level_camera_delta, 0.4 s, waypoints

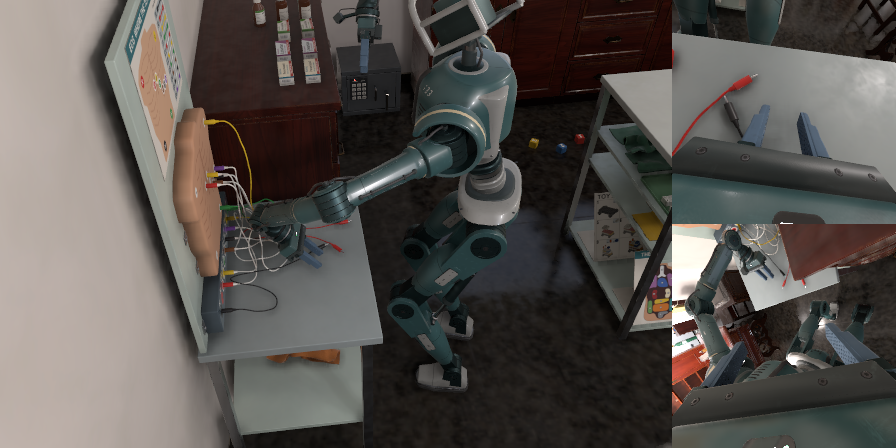R 43 851 1585, -10 80 -59, 3 59 80, 110. L -107 1252 1215, 67 74 -4, -6 0 -100, 40. Base. Camera 2028, -3 68 73, 100 4 0

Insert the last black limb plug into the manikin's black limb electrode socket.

R500500500 L497489511500488501500 B500500500
